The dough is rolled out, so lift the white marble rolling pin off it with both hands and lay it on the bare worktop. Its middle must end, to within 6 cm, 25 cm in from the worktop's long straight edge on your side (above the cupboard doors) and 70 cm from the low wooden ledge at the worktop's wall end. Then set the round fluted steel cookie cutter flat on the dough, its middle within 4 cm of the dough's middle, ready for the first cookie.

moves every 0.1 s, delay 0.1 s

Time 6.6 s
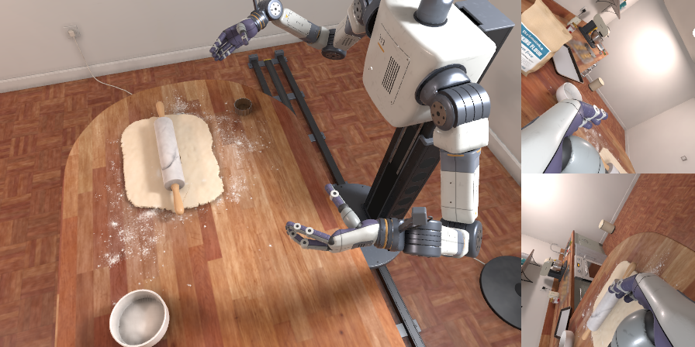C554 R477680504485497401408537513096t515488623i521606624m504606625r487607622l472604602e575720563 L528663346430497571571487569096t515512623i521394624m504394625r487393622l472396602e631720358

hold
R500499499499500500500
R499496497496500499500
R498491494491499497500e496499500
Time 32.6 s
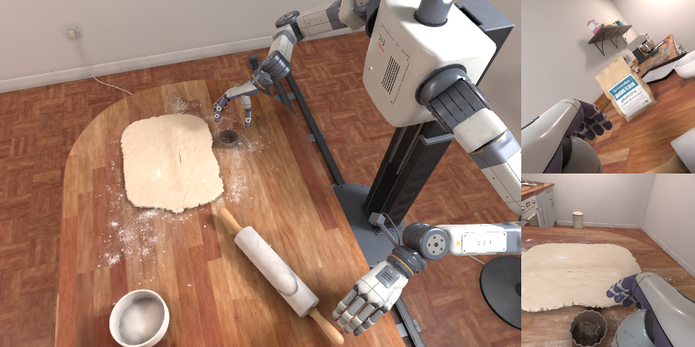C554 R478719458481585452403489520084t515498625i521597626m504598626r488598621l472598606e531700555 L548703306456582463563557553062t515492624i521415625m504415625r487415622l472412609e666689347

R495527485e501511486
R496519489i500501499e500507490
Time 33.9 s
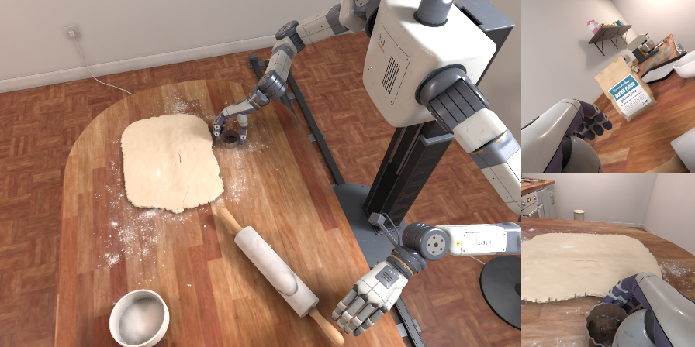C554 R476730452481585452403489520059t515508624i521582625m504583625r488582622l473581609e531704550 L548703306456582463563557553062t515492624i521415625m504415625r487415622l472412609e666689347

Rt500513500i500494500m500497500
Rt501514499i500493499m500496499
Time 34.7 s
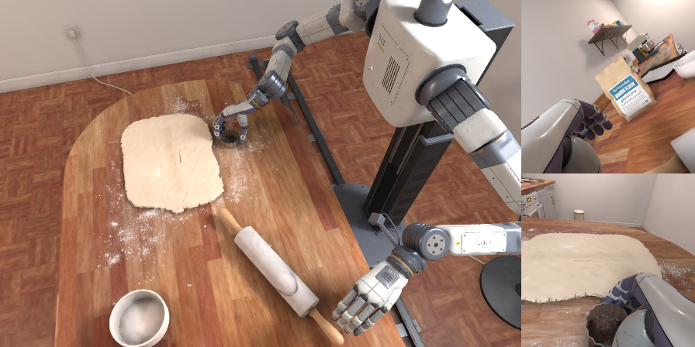C554 R476729452481585452403489520057t516510625i521581625m503582625r488577622l472579609e531704550 L548703306456582463563557553062t515492624i521415625m504415625r487415622l472412609e666689347

R497478498
R494475497
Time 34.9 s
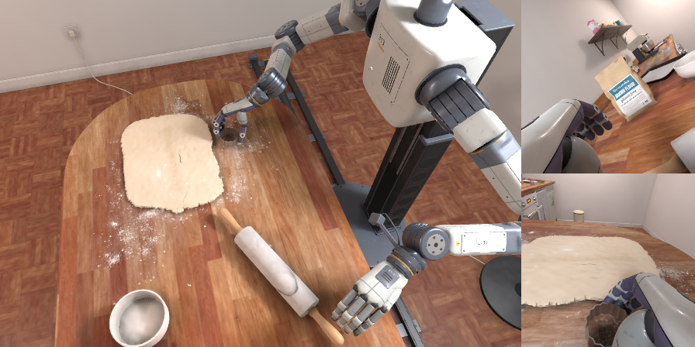C554 R476726452481585452403489520057t516510625i521581625m503582625r488577622l472579609e530703550 L548703306456582463563557553062t515492624i521415625m504415625r487415622l472412609e666689347

R494481497
R496491498t499514499
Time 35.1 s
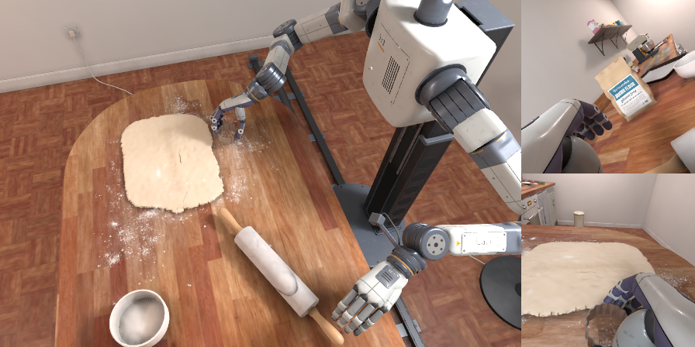C554 R474721451481585452403489520057t516510625i521581625m503582625r488577622l472579609e528702549 L548703306456582463563557553062t515492624i521415625m504415625r487415622l472412609e666689347

hold
hold
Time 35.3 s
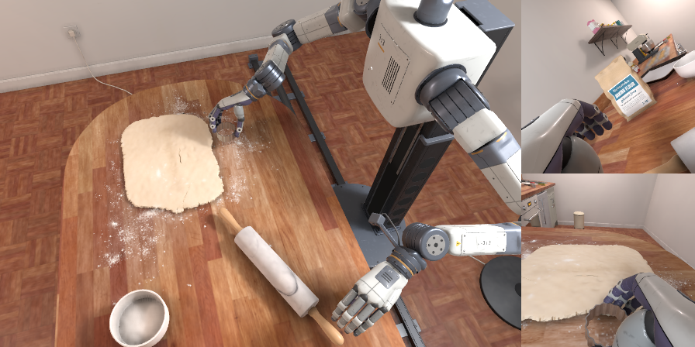C554 R474720451481585452403490520057t515509625i521581625m503582625r488577622l472579609e527701548 L548703306456582463563557553062t515492624i521415625m504415625r487415622l472412609e666689347

hold
R491499497500498500500
R481499492500496500500e491493495
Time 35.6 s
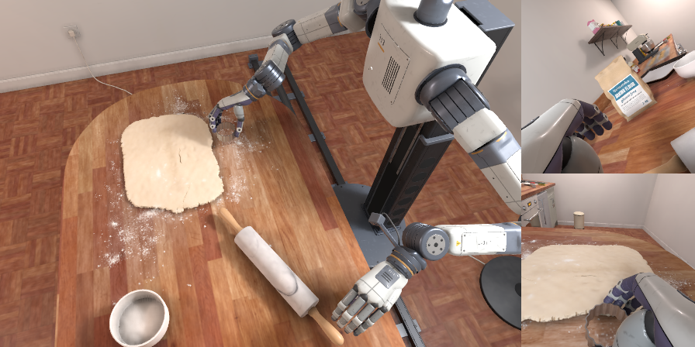C554 R474720451481585452403489520057t515509625i521581625m503582625r488577622l472579609e527701548 L548703306456582463563557553062t515492624i521415625m504415625r487415622l472412609e666689347

R469498487500493500500e487489491
R462498484500490500500e485488488
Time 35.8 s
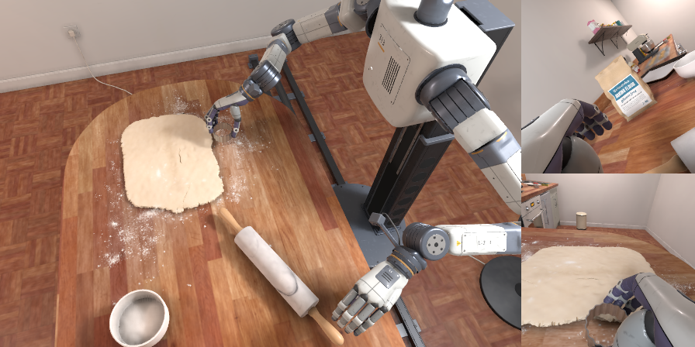C554 R468719449483585451402489516057t515509625i521581625m503582625r488577622l472579609e524699546 L548703306456582463563557553062t515492624i521415625m504415625r487415622l472412609e666689347

R457496483499488500500e484487485
R454496482499487500500t498514499m501495500r500498499e483485481
